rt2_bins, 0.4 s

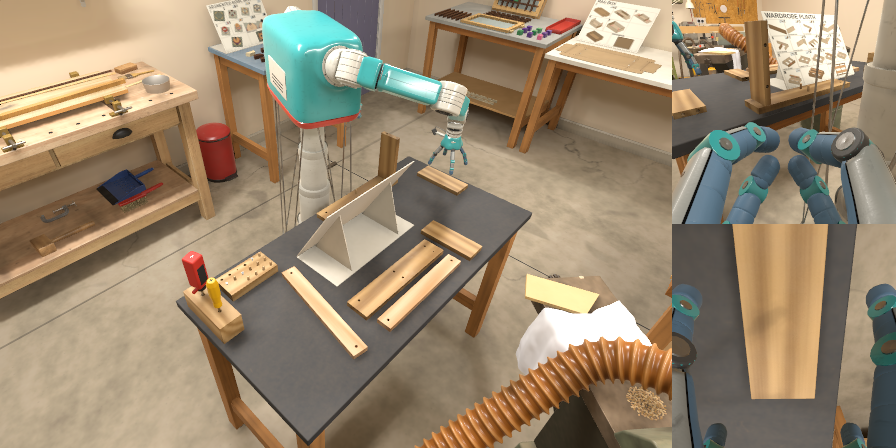R 480 -292 101, 0 0 -100, 91 -42 0, 126, tips 0 -73 123, 73 0 123, 0 72 123, -73 0 123. L 300 206 127, -28 -96 1, -69 20 70, 14, tips 0 14 123, 14 0 123, 0 -14 123, -13 0 123. Base. Camera -549 -1462 1033, 31 69 -65, 91 -41 1

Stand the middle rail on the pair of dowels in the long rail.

0 128 128 114 128 128 128 0 128 128 128 128 128 128 128 128 128 128 128 128 128 128 128 128 128 128 225 128 128 128 128 128 128 128 128 128 128 128 128 128 128 128
